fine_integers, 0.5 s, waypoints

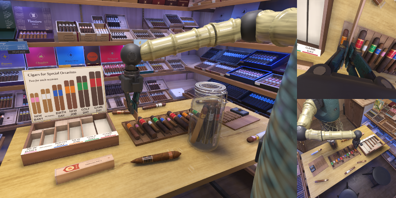R 754 -203 863, 3 -2 -100, -28 -96 1, 4. Base. Camera 156 228 1189, 70 -62 -36, -66 -76 1
75350,-20265,86349,30938,-4378,561,425,0,0,0

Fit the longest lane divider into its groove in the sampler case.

81393,-5760,84409,30906,-4946,831,2,-5,-1,-3
